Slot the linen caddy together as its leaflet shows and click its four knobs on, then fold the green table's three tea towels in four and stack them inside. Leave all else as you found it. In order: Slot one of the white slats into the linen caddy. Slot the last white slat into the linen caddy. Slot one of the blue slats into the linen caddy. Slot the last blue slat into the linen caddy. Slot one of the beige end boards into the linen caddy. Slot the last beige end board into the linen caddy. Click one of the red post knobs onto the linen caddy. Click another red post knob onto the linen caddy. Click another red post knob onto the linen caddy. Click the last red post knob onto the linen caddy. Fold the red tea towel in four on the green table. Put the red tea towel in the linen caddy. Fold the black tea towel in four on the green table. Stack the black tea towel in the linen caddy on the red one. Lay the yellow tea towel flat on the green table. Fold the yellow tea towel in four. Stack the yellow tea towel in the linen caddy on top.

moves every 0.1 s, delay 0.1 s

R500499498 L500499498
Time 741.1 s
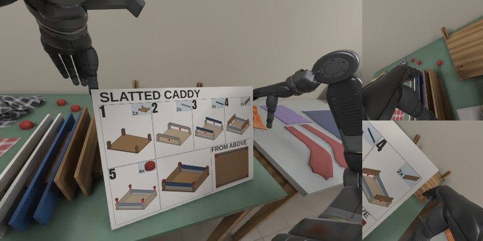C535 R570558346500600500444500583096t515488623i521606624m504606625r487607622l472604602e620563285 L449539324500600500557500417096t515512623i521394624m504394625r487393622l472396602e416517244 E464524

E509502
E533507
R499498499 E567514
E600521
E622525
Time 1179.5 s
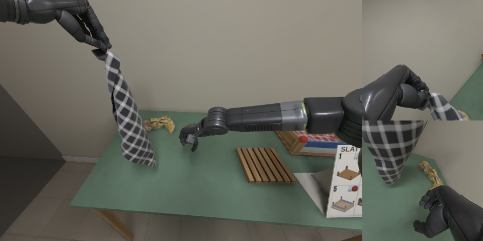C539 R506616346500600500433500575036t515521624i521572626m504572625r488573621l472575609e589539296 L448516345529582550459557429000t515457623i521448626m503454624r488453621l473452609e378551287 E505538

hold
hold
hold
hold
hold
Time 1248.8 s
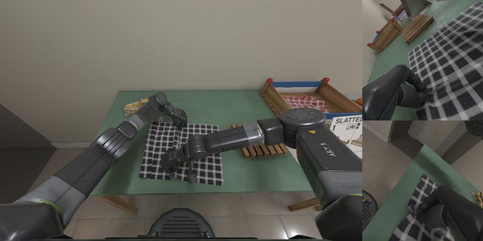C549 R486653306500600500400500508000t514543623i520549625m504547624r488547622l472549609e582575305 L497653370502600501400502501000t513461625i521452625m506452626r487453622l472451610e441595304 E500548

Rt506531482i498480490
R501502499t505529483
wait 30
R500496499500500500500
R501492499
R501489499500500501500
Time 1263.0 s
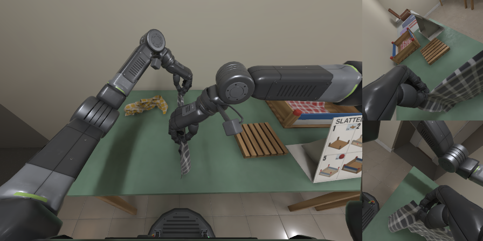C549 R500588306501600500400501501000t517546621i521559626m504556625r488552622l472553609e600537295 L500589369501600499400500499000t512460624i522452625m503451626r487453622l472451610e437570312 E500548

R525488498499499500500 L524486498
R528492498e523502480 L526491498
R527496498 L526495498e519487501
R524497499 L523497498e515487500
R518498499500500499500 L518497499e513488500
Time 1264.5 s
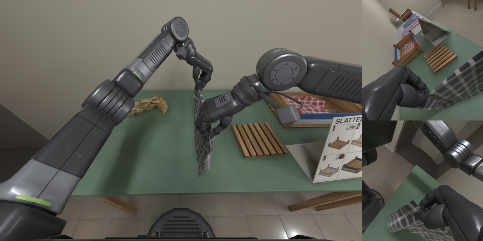C549 R519582305501600500400501501000t517546621i521559626m504556625r488552622l472553609e615539281 L519582369500600499400500498000t512460624i522452625m503451626r487453622l472451610e450558313 E500548

hold
hold
hold
hold
hold
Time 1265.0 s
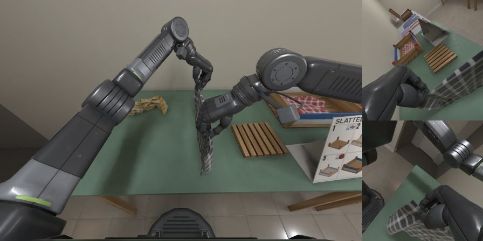C549 R519582305501600500400501501000t517546621i521559626m504556625r488552622l472553609e615539281 L519582369500600499400500498000t512460624i522452625m503451626r487453622l472451610e450558313 E500548

hold
hold
hold
hold
hold
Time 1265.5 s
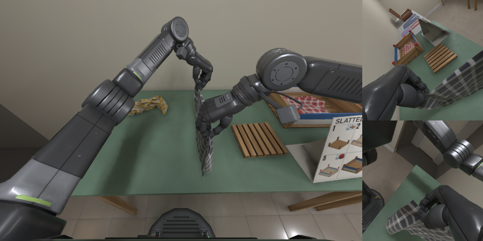C549 R519582305501600500400501501000t517546621i521559626m504556625r488552622l472553609e615539281 L519582369500600499400500498000t512460624i522452625m503451626r487453622l472451610e450558313 E500548

hold
hold
hold
hold
hold
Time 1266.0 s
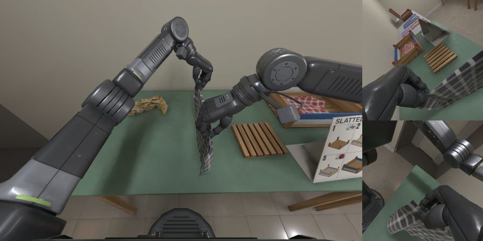C549 R519582305501600500400501501000t517546621i521559626m504556625r488552622l472553609e615539281 L519582369500600499400500498000t512460624i522452625m503451626r487453622l472451610e450558313 E500548

hold
hold
hold
hold
hold
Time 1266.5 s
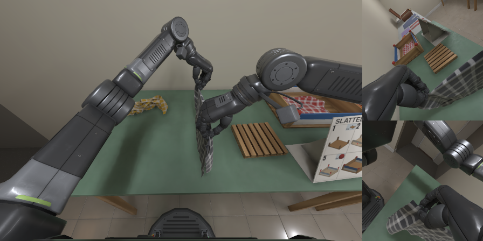C549 R519582305501600500400501501000t517546621i521559626m504556625r488552622l472553609e615539281 L519582369500600499400500498000t512460624i522452625m503451626r487453622l472451610e450558313 E500548

hold
R499502499 L499502499
R499506499501501500500 L499506499
R499510499 L498510498e494501501
R499513499500501501500 L497512498e489501500
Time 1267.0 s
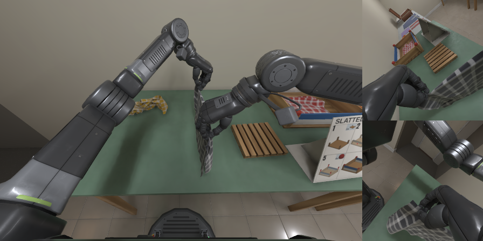C549 R519583306501600500400501501000t517546621i521559626m504556625r488552622l472553609e615539281 L519584369500600499400500498000t512460624i522452625m503451626r487453622l472451610e450559313 E500548

R497515500500501501500 L495514499501500499500e488503501
R496516500 L494516499
R493515499501501499500 L491515499
R490516498 L488515498500500499500
R487514499500500498500 L487513498500500498500
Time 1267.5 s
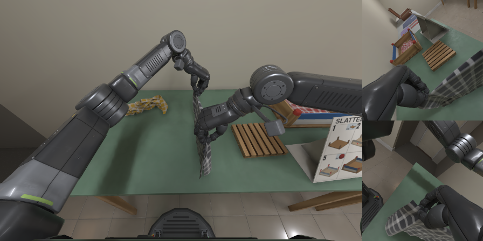C549 R518591306501600500400501503000t517546621i521559626m504556625r488552622l472553609e615543282 L517592369501600500400501498000t512460624i522452625m503451626r487453622l472451610e444562314 E500548

R486512499 L486512499500500498500
R485512499500500498500 L485512499500500498500
R486512499 L485512499500500498500
R486511499500500498500 L486512499500500498500
R486511499500500498500 L486512499500500498500
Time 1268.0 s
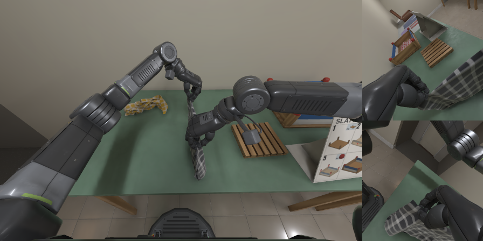C549 R511599306503600500400503503000t517546621i521559626m504556625r488552622l472553609e609544289 L510599369504600500400504498000t512460624i522452625m503451626r487453622l472451610e437569312 E500548

R485511498501500498500 L485511498
R484511498501500498500 L484511498500500498500
R484511499500500498500e483497513 L484510499
R484511499500500498500e482499513 L485511499500500498500
R484510499500500498500 L485510499500500498500
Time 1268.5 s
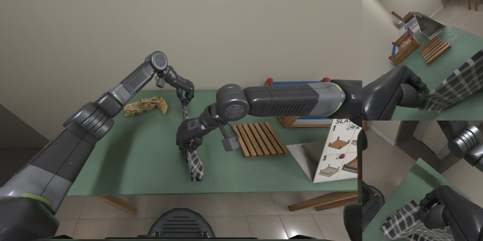C549 R504605306507600500400507503000t517546621i521559626m504556625r488552622l472553609e601544296 L503606368507600500400507498000t512460624i522452625m503451626r487453622l472451610e430575311 E500548

R485511499500500498500 L485510499500500498500
R485511499 L485510499500500498500
R485510499501500498500 L485511498
R485510498 L485511499501500498500
R485511499500500498500 L485510499
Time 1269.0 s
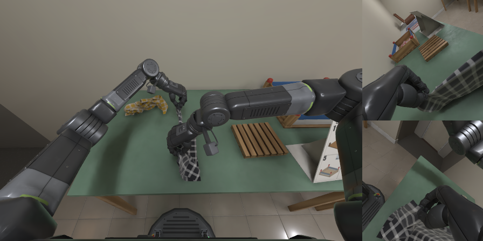C549 R497611306511599500401511503000t517546621i521559626m504556625r488552622l472553609e591546303 L495612369510599500401510497000t512460624i522452625m503451626r487453622l472451610e424580308 E500548

R485511499500500498500 L485511499500500498500
R485511499500500498500 L486511499
R486511499500500498500 L485512499500500498500
R486511499 L485510499
R486511499501500498500e480502507 L486511498500500498500
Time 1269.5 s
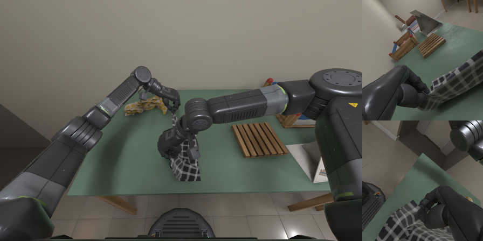C549 R490617306514599499401514503000t517546621i521559626m504556625r488552622l472553609e581549307 L489618369513599500401513498000t512460624i522452625m503451626r487453622l472451610e420584305 E500548

R486511499 L487511499e495507495
R486511499500500499500 L486511499500500499500
R487513498500500498500 L486513498500500499500
R486509499e480502505 L487508499501500498500
R486512499500500498500 L487512499500500498500
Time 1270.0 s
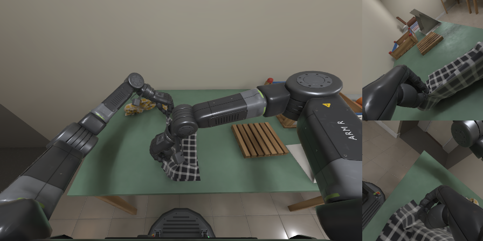C549 R482624306518598500402518503000t517546621i521559626m504556625r488552622l472553609e572552311 L480624369516599501401516498000t512460624i522452625m503451626r487453622l472451610e416588302 E500548

R486512499 L487512499500500498500
R487512499500500498500 L486511499
R487511499 L486511499500500499500
R487511499501500498500 L487511499500500498500
R487511499 L487512499
